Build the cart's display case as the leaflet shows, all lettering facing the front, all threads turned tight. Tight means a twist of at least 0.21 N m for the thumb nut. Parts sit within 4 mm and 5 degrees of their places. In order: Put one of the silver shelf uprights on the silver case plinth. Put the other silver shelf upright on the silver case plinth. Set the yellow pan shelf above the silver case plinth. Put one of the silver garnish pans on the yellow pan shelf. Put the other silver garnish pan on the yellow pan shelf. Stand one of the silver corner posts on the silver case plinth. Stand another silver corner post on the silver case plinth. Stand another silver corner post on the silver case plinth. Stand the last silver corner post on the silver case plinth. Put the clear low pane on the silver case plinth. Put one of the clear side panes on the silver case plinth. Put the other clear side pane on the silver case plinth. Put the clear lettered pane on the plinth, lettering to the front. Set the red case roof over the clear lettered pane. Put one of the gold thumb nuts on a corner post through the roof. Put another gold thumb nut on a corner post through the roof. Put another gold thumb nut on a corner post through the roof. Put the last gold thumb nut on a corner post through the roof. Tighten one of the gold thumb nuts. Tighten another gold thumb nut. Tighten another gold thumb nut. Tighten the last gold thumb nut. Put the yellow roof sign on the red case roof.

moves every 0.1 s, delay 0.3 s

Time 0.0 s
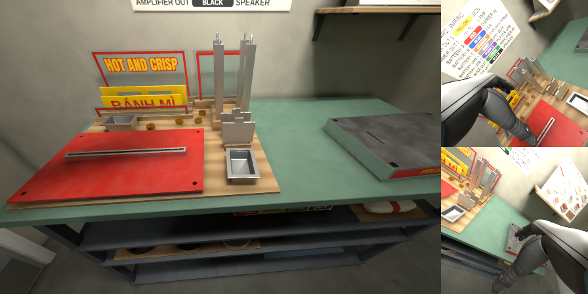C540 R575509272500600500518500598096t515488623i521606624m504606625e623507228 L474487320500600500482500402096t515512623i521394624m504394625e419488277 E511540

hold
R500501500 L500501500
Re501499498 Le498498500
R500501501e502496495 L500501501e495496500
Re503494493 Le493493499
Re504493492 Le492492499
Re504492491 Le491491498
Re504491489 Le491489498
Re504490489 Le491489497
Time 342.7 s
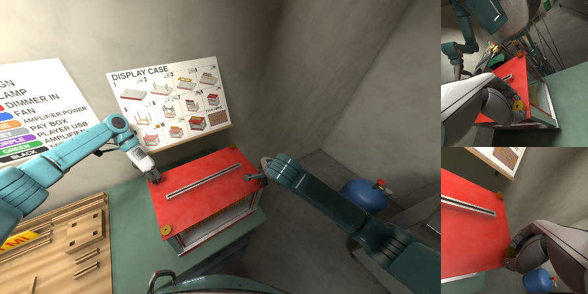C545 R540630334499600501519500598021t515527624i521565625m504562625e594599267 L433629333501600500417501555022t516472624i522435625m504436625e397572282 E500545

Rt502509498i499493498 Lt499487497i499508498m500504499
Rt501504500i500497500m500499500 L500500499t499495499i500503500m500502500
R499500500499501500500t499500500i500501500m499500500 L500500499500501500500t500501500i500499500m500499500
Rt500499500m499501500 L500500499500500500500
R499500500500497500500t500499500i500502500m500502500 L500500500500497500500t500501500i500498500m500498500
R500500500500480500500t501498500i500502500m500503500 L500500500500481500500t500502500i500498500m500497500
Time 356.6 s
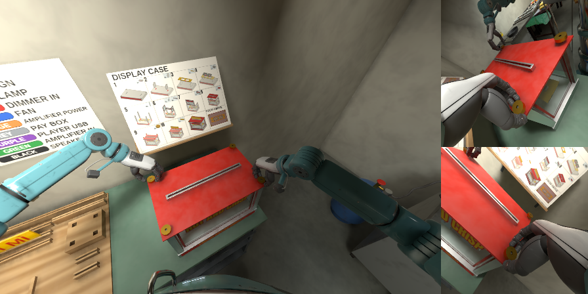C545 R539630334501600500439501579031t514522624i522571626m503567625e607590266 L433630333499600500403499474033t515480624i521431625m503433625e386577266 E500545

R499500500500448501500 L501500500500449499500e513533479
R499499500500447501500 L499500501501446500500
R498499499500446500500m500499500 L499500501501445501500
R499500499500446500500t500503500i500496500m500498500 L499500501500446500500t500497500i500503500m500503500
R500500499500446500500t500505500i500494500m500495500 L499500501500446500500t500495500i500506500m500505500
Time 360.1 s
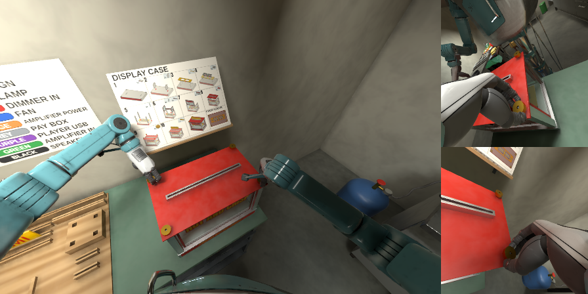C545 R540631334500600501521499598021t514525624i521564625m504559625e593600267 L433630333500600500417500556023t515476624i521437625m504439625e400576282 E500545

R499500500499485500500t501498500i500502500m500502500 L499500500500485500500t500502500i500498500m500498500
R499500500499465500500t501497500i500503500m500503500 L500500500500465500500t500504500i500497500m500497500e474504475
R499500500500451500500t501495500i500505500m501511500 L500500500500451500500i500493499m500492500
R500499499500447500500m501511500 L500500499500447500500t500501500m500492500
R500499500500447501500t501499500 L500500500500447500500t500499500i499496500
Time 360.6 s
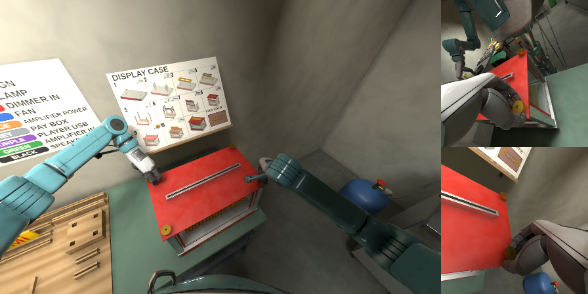C545 R539631334500600500505500600026t514523624i521567625m504562625e594599267 L433630333500600500410500543028t515478624i522434626m504436625e398576280 E500545

R500500501500448501500t501502500m500502500 L501500501501448499500m500498500
R501500501500450501500 L501500501501449499500
R501499501500451501500 L501500500501450499500e492510473
R500499501500450501500 L502500500500450499500t500499501e507529475
R499500500500448500500 L500500500500448499500e517535481
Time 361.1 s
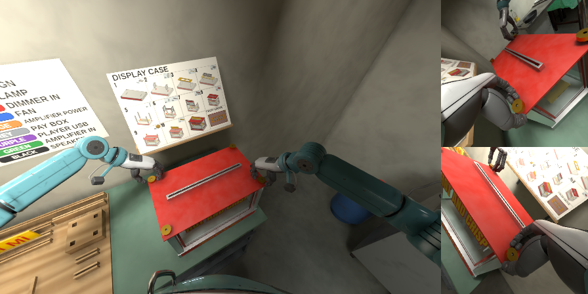C545 R539631334501600500421501562036t515521624i521571625m504573625e609585269 L433630333499600500413499451036t515479624i521428625m504428625e383577261 E500545

R499500500500446500500 L499500501500446500500
R499500500500446500500 L499500502500446501500
R499500499500446500500t500504500i500496500m500496500 L499500502500446501500t500495500i500505500m500504501
R500500499500446500500i500495500 L499500501500445500500t500494500
R500499499500454500500i500495500m500496500 L500500499500454500500t500494500i500505500m500505500
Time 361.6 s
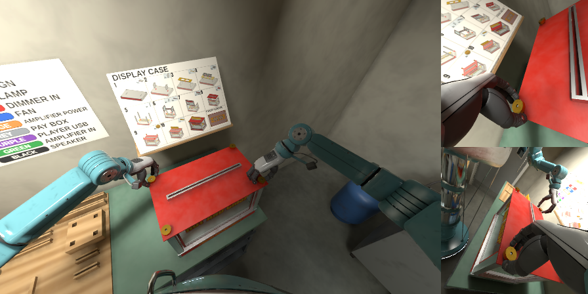C545 R539631334500600500404500472035t515522624i521572625m504572625e600580283 L433630333500600500489500401035t515478625i521428625m504428625e386589250 E500545

R500499500500475499500t500498500i500495500m500496500 L501500499500475501500t501500500i500505500m500506500
Ri500495500m500496500 Li500503500m500506500
R500501499501501499500i500499500m500496500 L500501500499501501500i500501500m500505500
R500501500m500496500 L500501500i500499500m500506500
R501501501500500500500m500496500 L500501500499500500500m500506500
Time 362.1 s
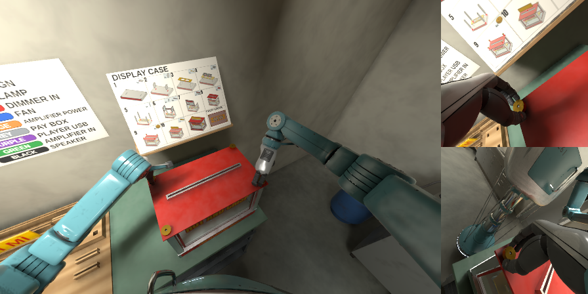C545 R539630333499600499446499416028t515523624i521566626m504567625e581574295 L433630333500600501557500418026t514475625i521434626m504434626e404602256 E500545

R500500501500507500500i500501500m500496500 L500501500500507500500t500496499i500502499m500501499
R500500500500527500500m500496500 L501501500500527500500t500492499i500505499m501501499
R500501500500545500500t500501500i500499500m500501500 L501501499500545500500t501488497i500507498m501501498
R501500500500552500500t500506500i500495499m500500499 L501500499500552500500t500488498m501503499
R501500501500554500500t501512498i500492498m500498499e543510467 L501500499499554500500t500488497i500508498m500504498
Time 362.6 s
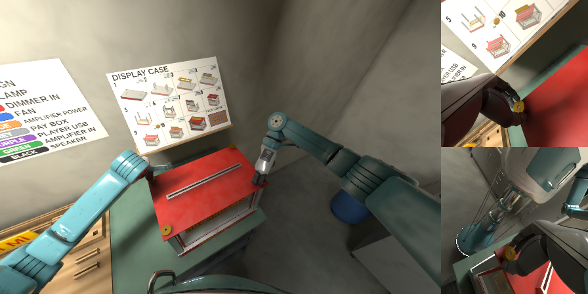C545 R539630334500600500438500422027t515522624i521566626m504561625e582574295 L433630333500600500548500412024t515476625i521434625m503439626e403602255 E500545

R501500501500555501500t501515497i500490497m500495498 L501500499499554499500t500487497i499509498m500505498
R501500500500554501500 L500500499500553499500t500486496i499510497
R500500499500552501500t503514497i499490497m500494498 L499500499500551499500t500485496m500506498
R500500499500550501500e513514473 L499500500500550499500i500511497
R500500500501550501500 L499500500500551499500
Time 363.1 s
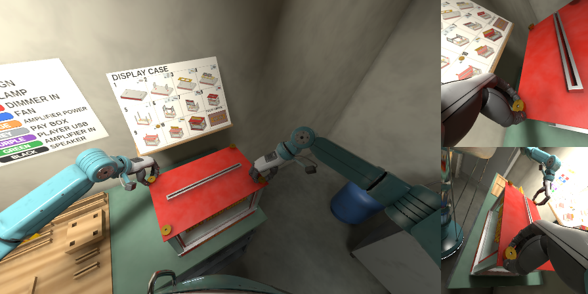C545 R539631334501600500400501506022t514525624i521564625m504561625e603580280 L433630333499600499456499410022t516474625i521435625m504438625e385587251 E500545

R500500500501551500500e494523481 L500500500500552499500
R500500500500553500500 L500500500500553500500
R500500500500554500500 L500500500500553500500
R500500500501555500500 L500500500500554500500e530488543
R500500499501551500500 L499499499500551501500
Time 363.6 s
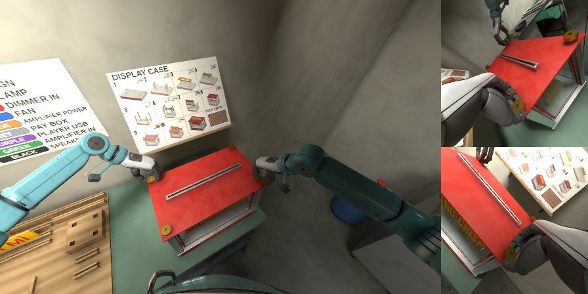C545 R539631334501600500445501583021t514525624i521563625m504560625e608588268 L433630333500600500402500482021t516473624i522435625m503439625e386581262 E500545

R499499499501533500500 L499499500500533501500
R499499499501514500500t502511498i500493498m500497499 Lt500489497i499508498m501504498
R499499499500502499500t501504500i500497500m500499500 Lt500496499i500503499m500501499
R499500499500495499500t500499500i500501500m500501500 L499500499500495500500t500501500i500499500m500499500
R499500500500477500500t500498500i500501500m500501500 L499500500500477500500t500501500i500499500m500499500
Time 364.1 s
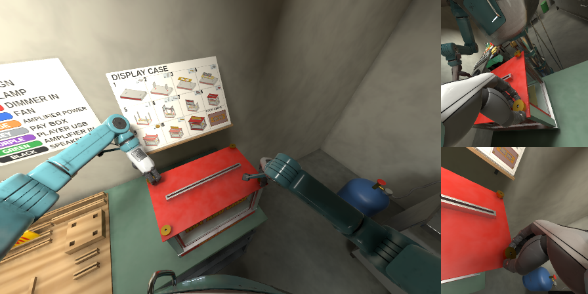C545 R540630334500600500520500598021t514525624i521563625m504560625e592600266 L433630333500600500418500557021t516473624i522435625m503439625e400576281 E500545

R499500500500458500500i500502499m500502499 L500500500500458500500t500502500i500498500m500498500
R499500499500449500500t500498500i500502500m500502500 L500500499500448500500t500502500i500498500m500498500
R499500499500447500500t500495500i500506500m500507500 L500500499500446500500t500505500i500494500m500493500e466502458
R499500500500447501500t500496500m501511500 L500500501501447500500t500503500i500496500m500491500
R500499501499448501500t501499500m501511500 L500500501501448500500i499497500m501493500
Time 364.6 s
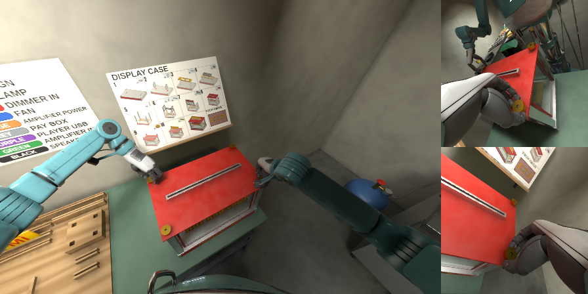C545 R539630334501600500479500598026t514523624i521566625m503562625e599597266 L433630333500600500402500519026t515476625i522433626m503436626e394579275 E500545

R501499501499449501500t501502500m501505500 L501500500501448499500e487505468
R500499501500449501500 L501499500501448499500t500499500m501500500e500520471
R499500500500448501500m500498500 L500500500501448499500
R499500500500447500500 L500500501500447500500e516528488
R499499500500446500500 L500499502500446500500
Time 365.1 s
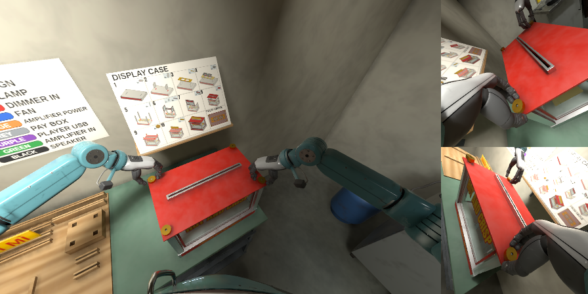C545 R539631334501600500408501539037t515521624i521571625m504573625e609583272 L433630333499600500429499430036t515479624i521428626m504427626e382580256 E500545

R499500500500446500500t500502500i500498500m500499500 L500500502501445500500t500498500i500502500m500502500
R499500499500446500500t500505500i500495500m500496500 L499500501501445500500t500495500i500506500m500506500
R500500499500447500500t500505500i500495500m500496500 L499500500500447501500t500495500
R500499500500464499500t499500500i500495500m500496500 L500500500500464501500t500498500i500506500m500506500
Rt500499500i500495500m500496500 Lt500501500i500506500m500506500
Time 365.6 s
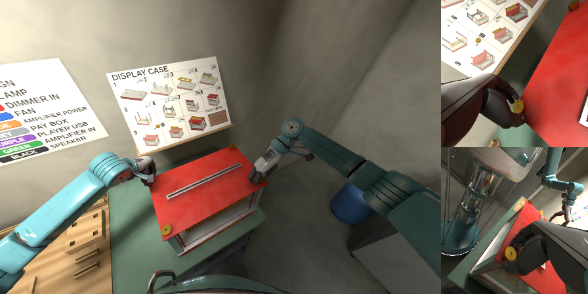C545 R539631334499600500416500445033t515522624i521571625m504571625e594578288 L433630333500600500519500402033t515477624i521429626m504429626e392595251 E500545

R500501499i500499500m500496500 Li500501500m500506500
Rm500496501 L501500499499502500500m500506500
R501501500500501500500m500496501 L501500500499501500500m500506500
Rm500495500 L500500500500501500500t501494499i500506499m500502499
R500500500500517500500m500494500 L501501500500517500500t501489498i500509498m500502498
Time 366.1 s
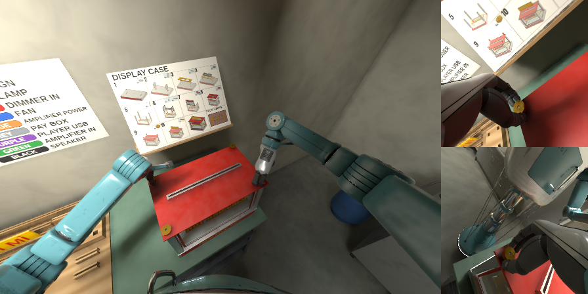C545 R539630334500600500446500416027t515523625i521565626m504565625e581574296 L433630333500600500557500418025t514477625i521435626m505438626e405602256 E500545

R500500500500538500500m500494500 L501501499500538500500t501491498i500506498
R501500500500550500500t500503500i500499500m500499500 L501500499500550500500t501490498i499506498
R501500500500553500500t501509498i500495499m500498498e543512468 L501501499499553500500t501489498i499507498m500503499
R501500501500554500500t501515497i500492498m500496497 L500501499499554500500t500488498i499509498
R501500501500554501500t502517496i499491497m500494497 L500500499500554499500t500487497i500510497m500504498
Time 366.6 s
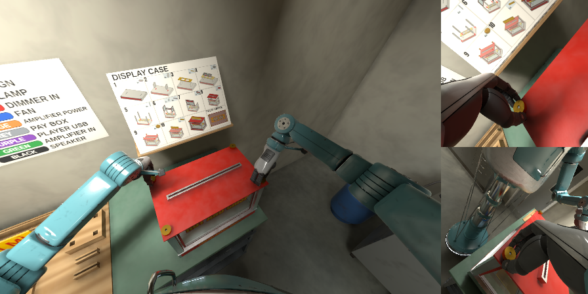C545 R539630334500600500420500441025t515522625i521566626m504559627e587577292 L433630333499600500524500403023t515476624i522436625m504439625e398599253 E500545

R500500500501553501500t502515496i499491497 L500500499500552499500t500486497i500511497m500505498
R500500499501551501500i499490497m500494497 L499500499500550499500t500486496i500512496
R499500499500551501500e508517474 L499500499500551499500t499486496
R499500499500552500500t503514497 L499501499499553500500
R500499500501554500500 L499500499499554500500
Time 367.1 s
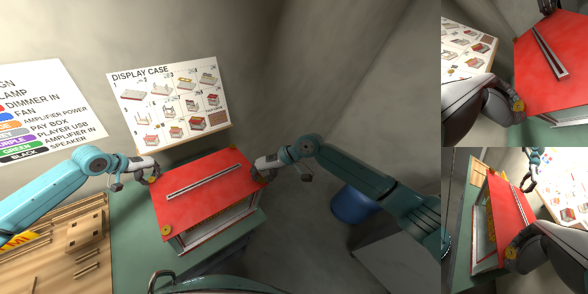C545 R539631334501600500406501533021t514526624i521564625m504560625e607582275 L433630333499600500433499425022t516474624i521435626m504439625e383584252 E500545

R500499500501555500500 L499500498500554500500t497489498i499512497m501504499
R499499500501555500500 L499500498500555500500t497488497m501504498e528489542
R499499499501555500500 L498500498500555500500t497487497i499513496m501505498
R499499499501541500500 L498500499500541500500t496487496
R499499499501520500500t504515496m501495498 L498499499500519501500
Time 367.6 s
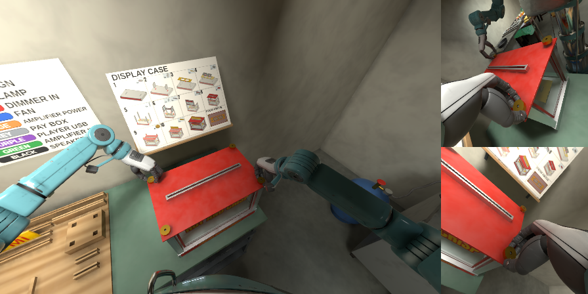C545 R539631334500600499474501596021t514526624i521564625m504559625e604593266 L433630333500600501401500513021t517474624i521435626m504439625e390581269 E500545

hold
R498499499 L498500499500501501500
Rt504511498i499493498m500496499 L497500499
Lt494486496
Rt502505499i500496499m500498499
